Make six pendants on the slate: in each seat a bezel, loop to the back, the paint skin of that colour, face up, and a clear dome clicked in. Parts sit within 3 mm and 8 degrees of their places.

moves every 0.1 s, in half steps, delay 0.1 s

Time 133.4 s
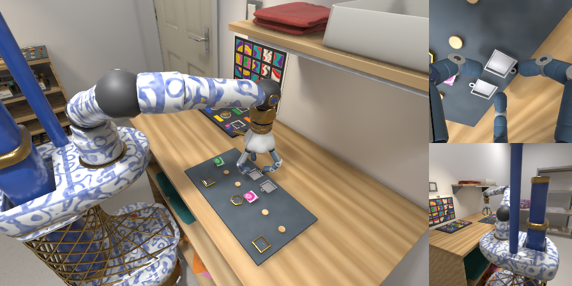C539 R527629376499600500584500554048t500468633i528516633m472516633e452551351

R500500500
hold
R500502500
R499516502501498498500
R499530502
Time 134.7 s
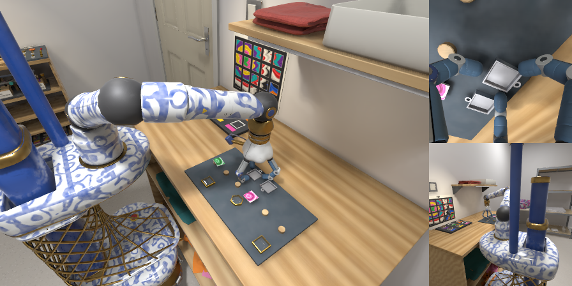C539 R527636376500600500583500555048t500468633i528516633m472516633e453554349

Rt500505500i495497500m505497500
Rt500511500i491495500m509494500
Rt500501499i497499499m503498499
Rt500503498i493497497m507496497
Rt500503497i490496494m510496494
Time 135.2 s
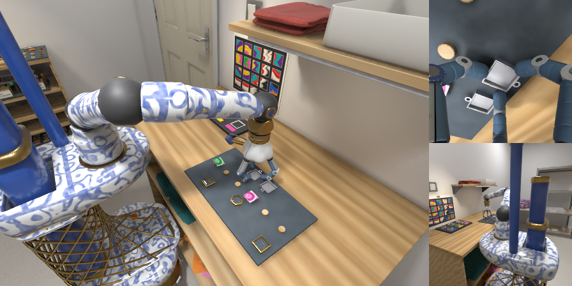C539 R527636376500600500583500555039t500474632i525513633m475513633e453554349

Rt500506497i489495494m511495494
hold
Rt500503499
hold
hold
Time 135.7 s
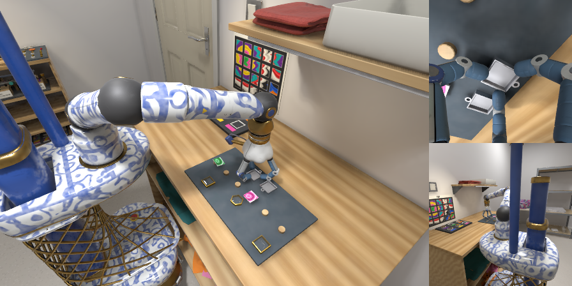C539 R527636376500600500583500555037t500476631i525512633m475512633e453554349

R499480502
R497460507
R482452531
R466458560
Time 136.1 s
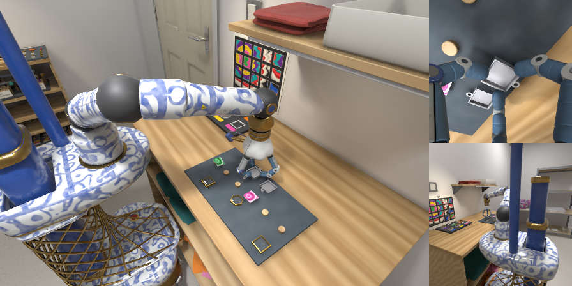C539 R527632376500600500583500555037t500476631i525512633m475512633e452552350

R455472590
R449486611
R448496624
R456500627
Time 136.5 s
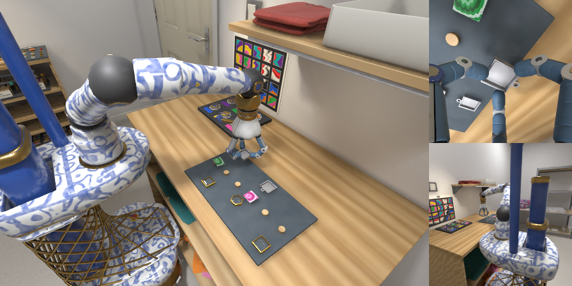C539 R517626397501600500584500555037t500476631i525512633m475512633e450542357

R468500629t500503498
R479500633i489497495m510497495
R494500633
R512500626
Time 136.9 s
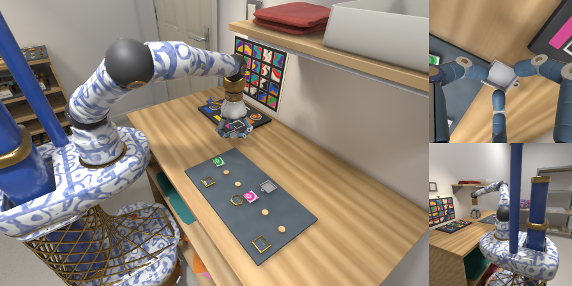C539 R512626421500600499584500555037t500476631i525512633m475512633e456540367

R528500607
R534500586500500500500
R529506558
R521510534
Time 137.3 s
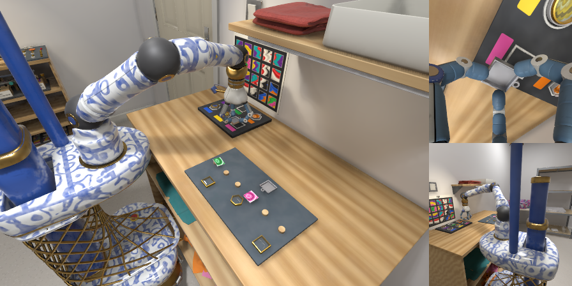C539 R517626444500600499584501555037t500476631i525512633m475512633e466545383

R512506513
hold
hold
R501518498500498500500
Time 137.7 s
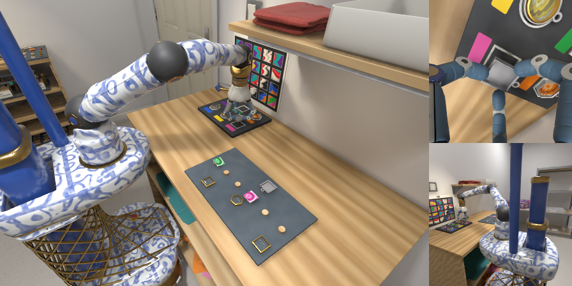C539 R520627448500600499584501555037t500476631i525512633m475512633e469547388

R503534499500496500500
R502532501
R500520500
R498512499
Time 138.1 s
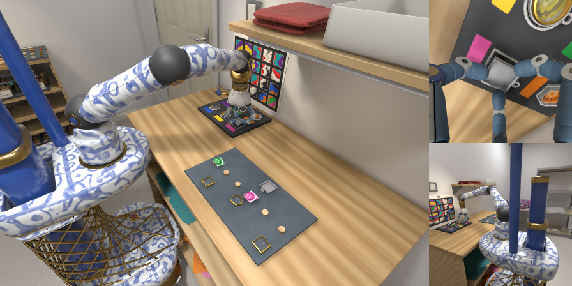C539 R520633448500600499582501557037t500476631i525512633m475512633e470550388

R500508500
hold
hold
hold
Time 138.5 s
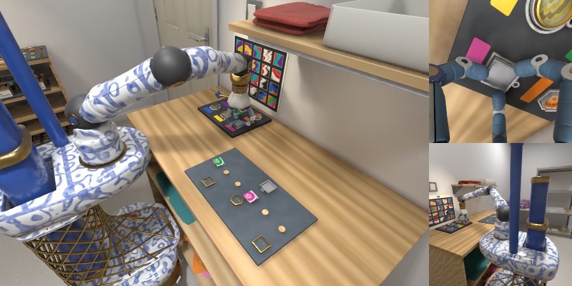C539 R520634448500600499583500557037t500476631i525512633m475512633e470551388

R500500500499500502500t500501500i494498498m505498498
Rt500501500i499500500m501500500
R500500500500500500500t500499500i501501500m499501500
Rt500498500i502501500m498501500
Rt500497500i503502500m497502500
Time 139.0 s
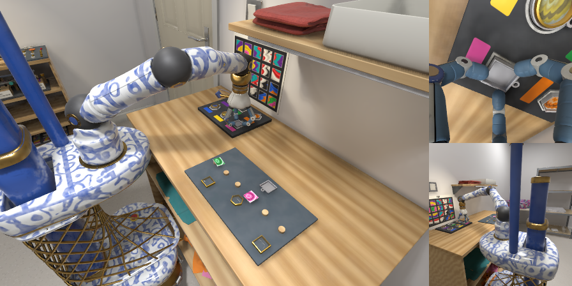C539 R520634448499600499582501557038t500475631i525512633m475512633e471551388

Rt500493503i505503502m496503502
Rt500493503i503503502m497504502
hold
hold
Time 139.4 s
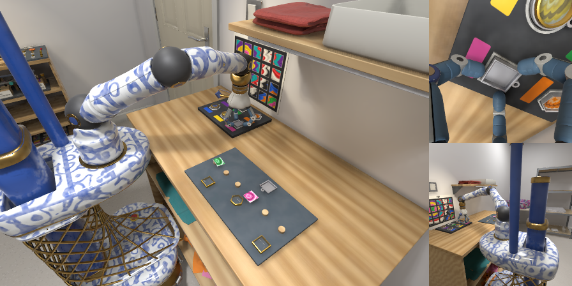C539 R520634448499600499583501557048t500469633i529515634m471515634e471551388

Ri500501500m500501500
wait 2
R499482497t500501500i499500500m501500500
R497466492500504500500t500503499i496498499m504498499
R486466469500516500500t500502499i498499498m502499498
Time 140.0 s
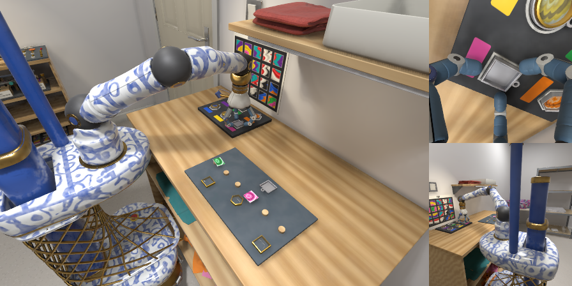C539 R520633448499600499583501556051t500467634i529516635m471517635e470550388

R478476440500530500500i498499499m502499499
R474486411500544500500t500503499i495498498m504497498
R477494393500554500500t500500499i500500499m500500499
R483500382500558500500
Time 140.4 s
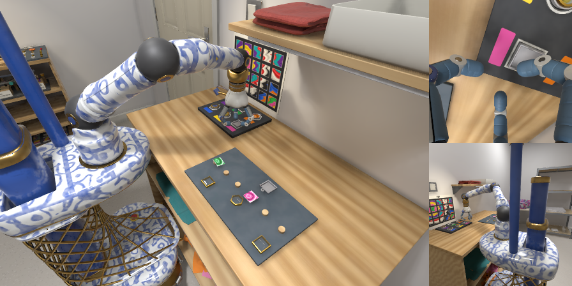C539 R515628434500600499594500534042t500470633i525515633m475514633e461541375

R490500376500558500500t500499500i502501500
R498500377499558502500
R502500377499558502500
R508500377500558500500
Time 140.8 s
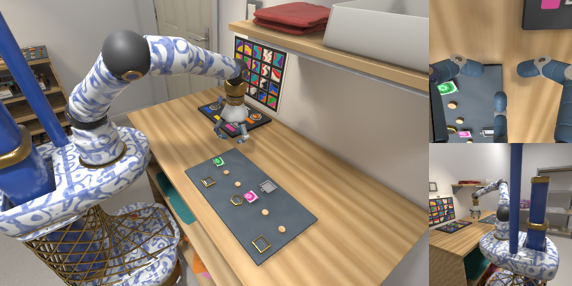C539 R513628408500600500600500492045t500470633i526515632m473515632e450536364

R513498376500560500500
R517498378500560500500
R520500379498558499500
R522500382498556499500
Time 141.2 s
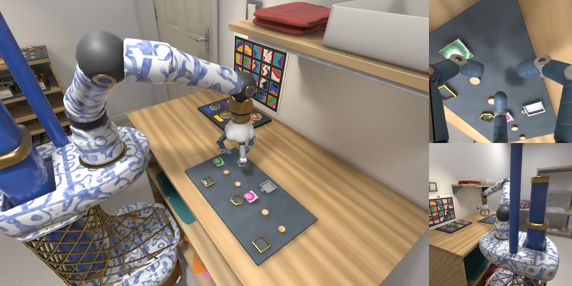C539 R516628382500600500587500451045t500470633i526515632m473515632e444536356

R524500387500554500500
R522500403500548500500
R517500421498538499500
R512504447498526499500
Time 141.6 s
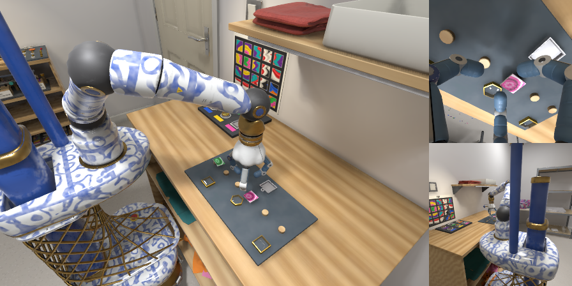C539 R520628360500600501563501423045t500470633i526515632m473515632e443539352

R508508467498516499500
R506506485498508499500
hold
hold
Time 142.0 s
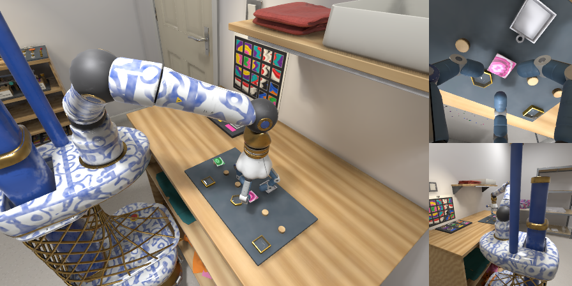C539 R521629354500600500555500416045t500470633i526515632m473515632e444541351

hold
R499518502
R499534502
R500534500
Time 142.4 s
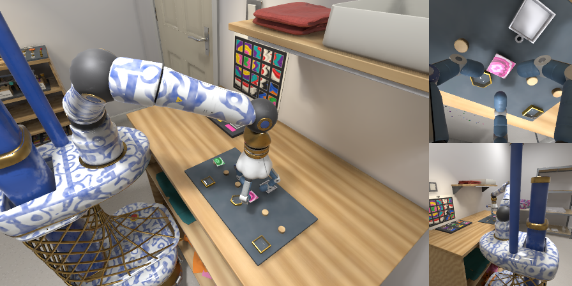C539 R521631354500600500555500416045t500470633i526515632m473515632e445542351

R500520500
R500512500
R500508500
hold
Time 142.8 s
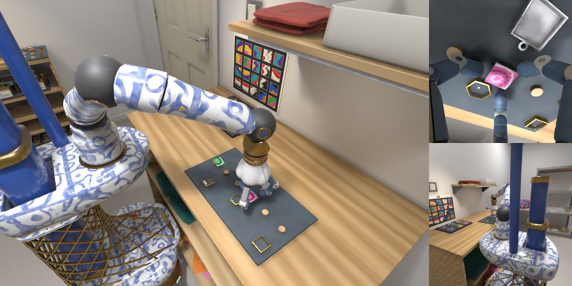C539 R521636354500600500555500416045t500470633i526515632m473515632e446544350

hold
hold
Rt500504500i495497500m505497500
Rt500509500i491495500m509495500
Rt500511500i490494500m510494500
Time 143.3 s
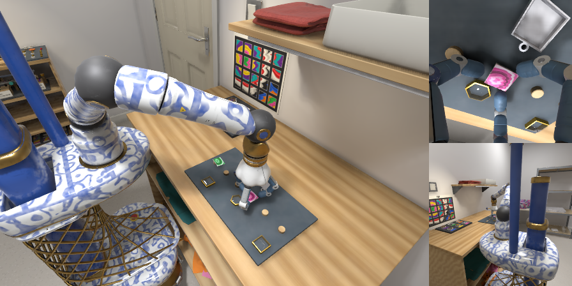C539 R521636354500600500555500416041t500472633i524514632m475514632e446544350

Rt500502499i498499499m502499499
Rt500500498i497499497m502499497
hold
Rt500503499i495498498m505498498
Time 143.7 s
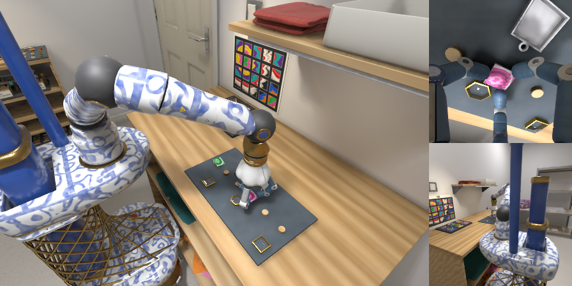C539 R521636354500600500555500416031t500477631i521511632m478511632e446544350

hold
hold
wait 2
R500500500
hold
